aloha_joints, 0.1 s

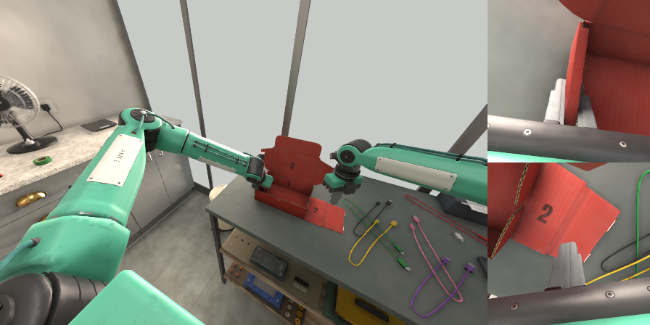R joints 101 21 -108 82 102 -79 22, 656 -81 87, 0 -1 -100, 60 -80 1, 0. L joints 104 38 -125 102 58 -48 77, 693 208 19, 55 -3 -83, -6 -100 0, 9. Torso joints 558. Base. Camera 133 39 547, 74 36 -56, 44 -90 0
[1.815, 0.665, -2.188, 1.776, 1.019, -0.838, 1.350, 0.08, 1.769, 0.369, -1.877, 1.431, 1.782, -1.375, 0.376, 0.00, 0.558, 0.000, 0.000, 0.000]

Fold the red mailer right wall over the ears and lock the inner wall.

[1.794, 0.666, -2.189, 1.775, 0.957, -0.829, 1.394, 0.00, 1.766, 0.405, -1.915, 1.444, 1.771, -1.360, 0.556, 0.00, 0.558, 0.000, 0.000, 0.000]
